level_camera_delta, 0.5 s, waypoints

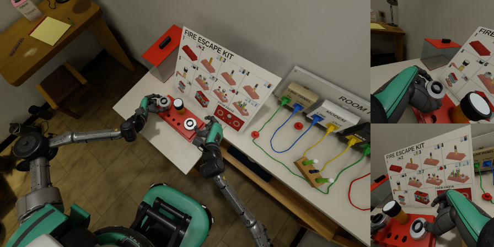R -17 659 229, -52 62 59, 75 0 67, 28, tips 15 17 125, 15 76 125, 6 43 75, -10 40 66, -22 39 60. L -195 676 345, 70 61 37, 46 1 -89, 34, tips 15 -13 124, 15 -79 125, 6 -45 62, -10 -43 55, -22 -42 51. Base. Camera 754, -12 94 33, 99 13 0

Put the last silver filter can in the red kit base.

R500500500500500500499t500500499i500500500m500500500r499500500l500500500 L501523499501500500486t501492499i501508499m500500500r500500500l500500500 B500500500
